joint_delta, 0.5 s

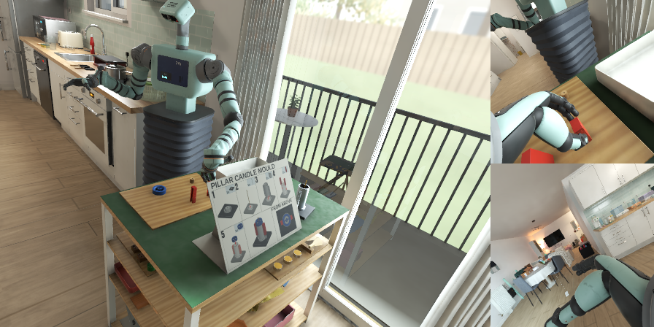R joints -23 25 18 140 49 -43 91, 371 -325 329, 72 66 -20, 68 -74 3, 81, tips 13 -10 103, 18 89 104, 3 90 105. L joints 33 44 -19 52 124 -141 -55, 377 433 80, -25 24 -94, 40 91 12, 31, tips 12 -18 104, 20 -61 105, 6 -62 105. Torso joints 368. Base. Camera 1422 911 723, -87 -28 -42, -37 92 16

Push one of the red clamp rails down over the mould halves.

L498498503498490505492491t500495500i500505500m500505500 B500500500
